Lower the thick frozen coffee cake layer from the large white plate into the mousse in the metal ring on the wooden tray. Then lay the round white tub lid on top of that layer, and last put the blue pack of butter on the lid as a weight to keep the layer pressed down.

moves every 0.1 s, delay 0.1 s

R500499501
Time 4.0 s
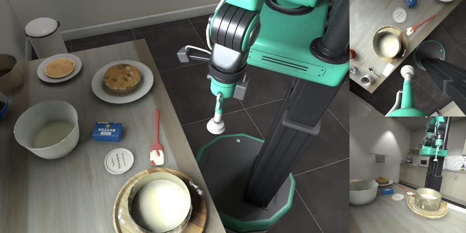C551 R523635350500600501541499591040e553508394

R497502506
R492506514
R484510524
R477514532
R474517539
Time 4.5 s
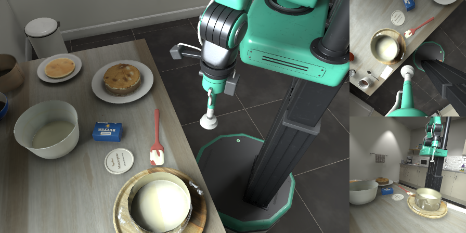C551 R518639357501600501541499591040e551508396

R472518542500500501500
R471518542
R472518542
R472517542501500501500
R472517543
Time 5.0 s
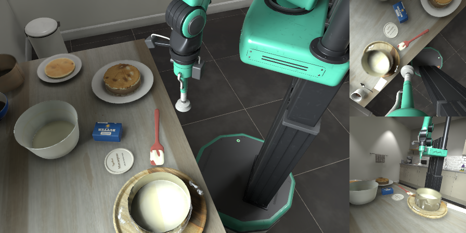C551 R503649380501600500541499591040e539512402

R471517542
R472517542501500502500
R473518542
R473517542
R472517542
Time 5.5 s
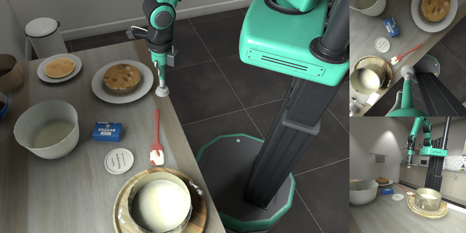C551 R487659403500600501541500591040e526519412

R472517542
R473517541
R472517542
R473518541
R474518541501500502500
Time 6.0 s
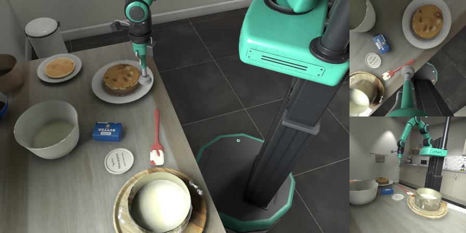C551 R471670428500600500541500591040e512533428

R473518541
R473518541
R474519541
R473519541501500501500
R474520540
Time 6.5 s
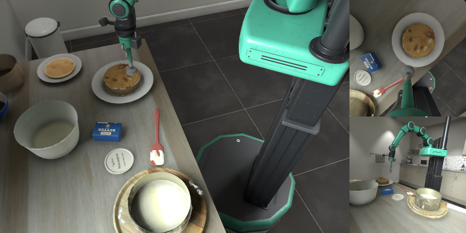C551 R457680449499600501541500591040e506545439

R474520540
R475521538
R477523536
R483521528
R489517517501500502500
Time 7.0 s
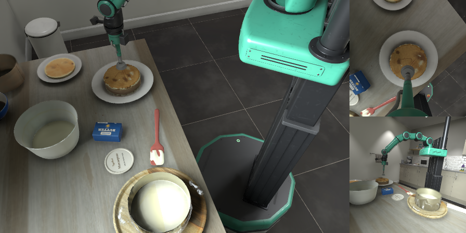C551 R443694471499600501541500591040e502573452

R494511508
hold
R501500501
hold
hold
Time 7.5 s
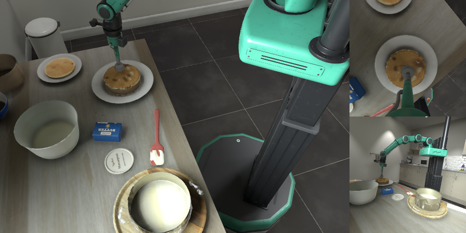C551 R441697473497600502541499591040e502578452

hold
hold
R502498500
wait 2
R502501500
R504508496499500499500
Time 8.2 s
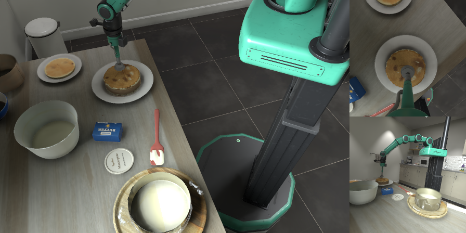C551 R441697473497600502541499591040e502577452

R506516491499500498500
R506520493
R503518497500500500460
R501512500
R500505501
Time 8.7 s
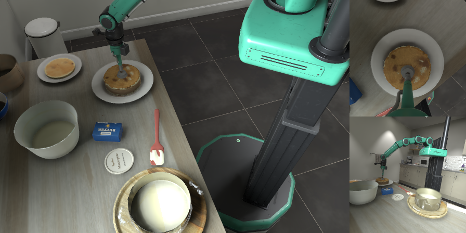C551 R443706470500600501541499591040e502586451

R501501501
hold
hold
R497499501
R497494501
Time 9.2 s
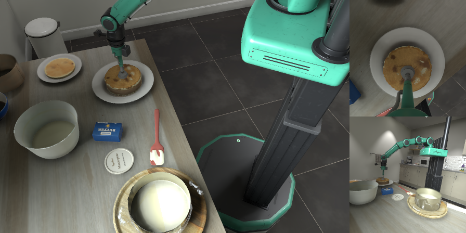C551 R444706470499600501541499591000e503589451

R498487500
R500476495
R503468487
R507470475
R511478466
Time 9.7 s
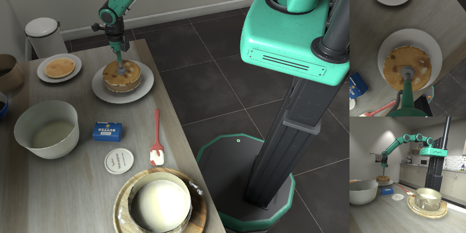C551 R445695463499600501541500591000e501571448

R510486469
R505490479
R502495491
R501498499
hold
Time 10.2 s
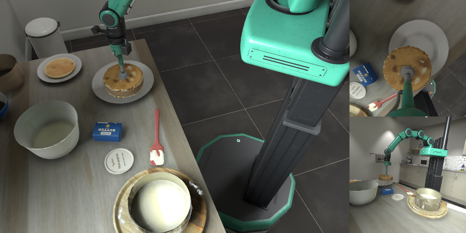C551 R448691453499600501541499591000e501563442

hold
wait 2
R498499501
R497500501
hold
hold
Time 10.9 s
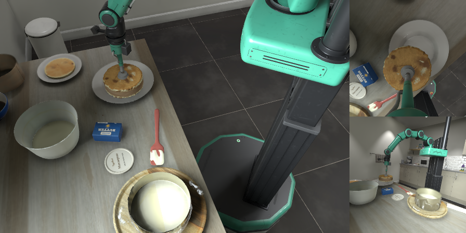C551 R448691453499600501541499591000e501564442

hold
R502496494
R505493484
R508490473
R510489464
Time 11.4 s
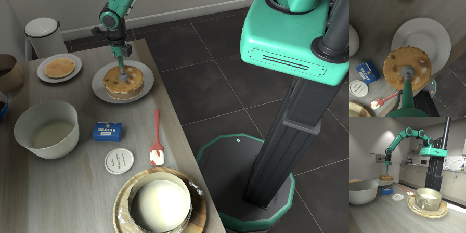C551 R450689446499600501541499591000e501559438

R513489457
R515488453
R516488451499500499500
R515489451
R515490451
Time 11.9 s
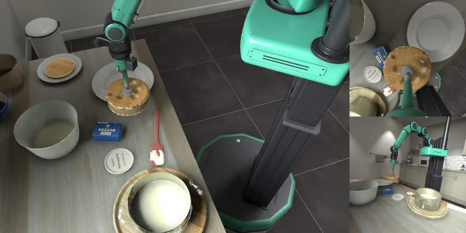C551 R457684423500600501541499591000e503551426

R516490451
R516491451
R516492451
R516492451
R515491450
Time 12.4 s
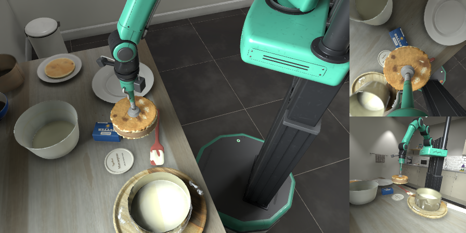C551 R466679395500600501541499591000e508546409

R515492451
R515493451
R515494450
R516494450499500499500
R516495450
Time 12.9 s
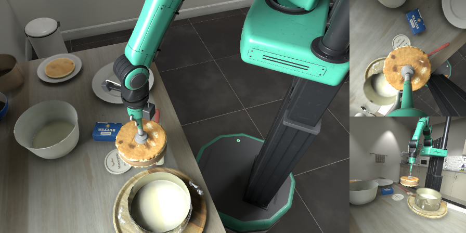C551 R474676367500600502541499591000e515545393

R515496450
R516497451
R515498451
R513500455
R512503462
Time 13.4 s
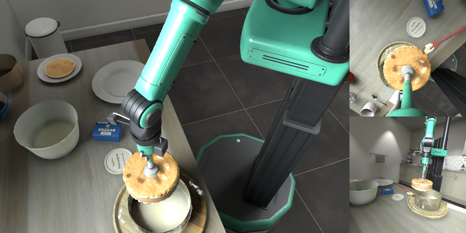C551 R483676339500600501541499591000e523550378

R508505473
R504506484
R501504493
hold
hold
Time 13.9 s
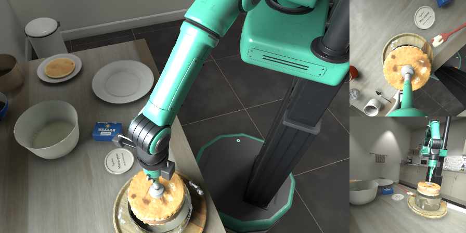C551 R486679328500600501541499591000e526558372

hold
R501502500
R503508499
R502517499
R500523500
R499527500
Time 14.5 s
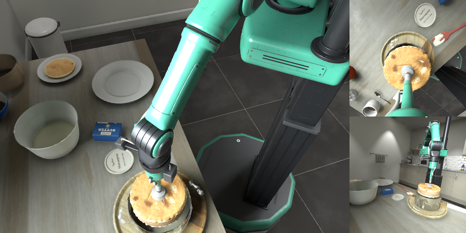C551 R487685328500600501541499591000e526563371

R499526500
R499520500
R499514500
R499510500
R499510501500500500530
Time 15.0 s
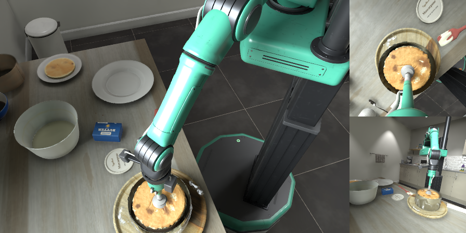C551 R487696328500600501541499591000e525573370

R499508501
R500505501
R500503501
hold
hold
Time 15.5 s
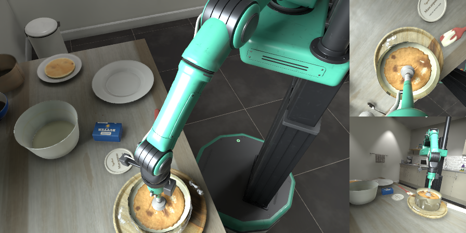C551 R486700327500600501541499591040e525576370

hold
hold
hold
hold
hold
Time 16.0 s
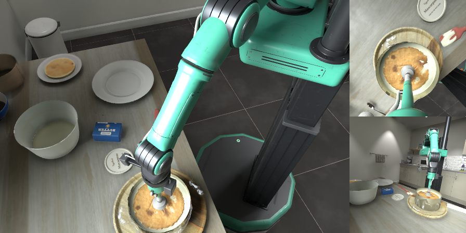C551 R487700328500600501541499591040e525575370

hold
R502498501
hold
hold
hold
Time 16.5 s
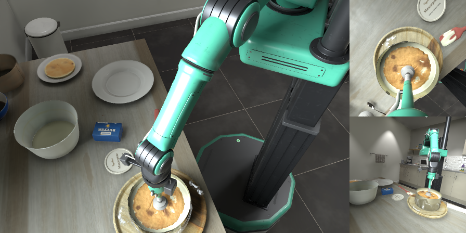C551 R487699328500600501541499591040e525575370

R500490503
R497481506
R488476516
R479477527500500501500
R472483534
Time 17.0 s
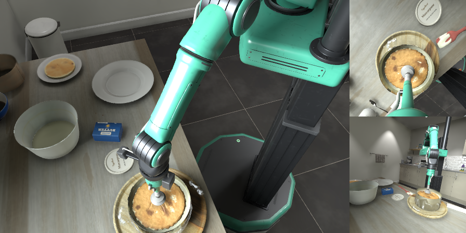C551 R483692332500600501541499591040e522564374

R469490538
R468496540500500500500
R467500540500500501500
R468506540500500501500
R468510539500500501500
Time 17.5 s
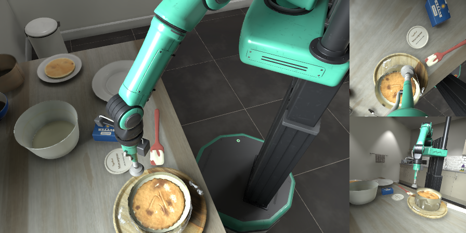C551 R468688351499600500541500591040e514562384

R470515537
R472520535500500501500
R477527528500500502500
R482531522
R491527513
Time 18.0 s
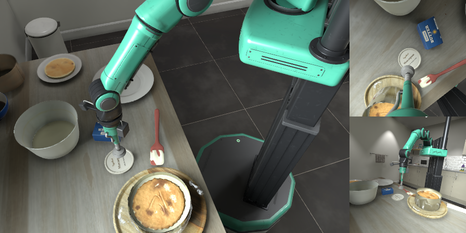C551 R452699371498600499541501591040e506575395

R497520505
R500510501
R501502501
hold
hold
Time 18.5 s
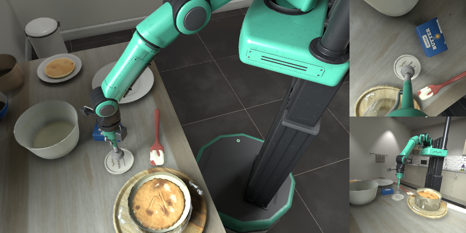C551 R449708374497600500541501591040e506586398

hold
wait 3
R502498500
hold
R501499500
hold
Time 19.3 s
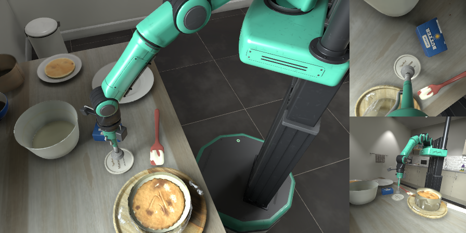C551 R449708374497600500541501591040e506586398

R502505500
R502514499
R503521499
R502520500
R501515500499500501460
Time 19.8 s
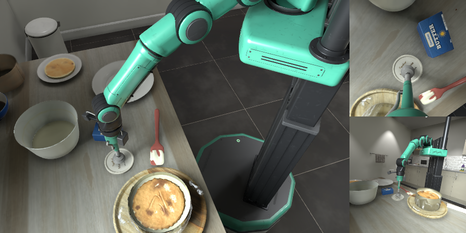C551 R449715373498600500541501591040e507593398

R501507500
R501502501
R502501501
hold
hold
